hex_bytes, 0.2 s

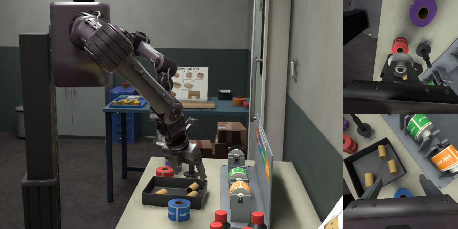R 59 484 1409, 29 86 41, 81 0 -58, 90. L -24 452 1721, 5 94 -34, 99 0 15, 27. Base. Camera 614, 0 20 98, 100 0 0

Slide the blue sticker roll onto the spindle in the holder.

75D7DC7CF8188CC80B2EF7FE7F67FD800800800FFA800800800
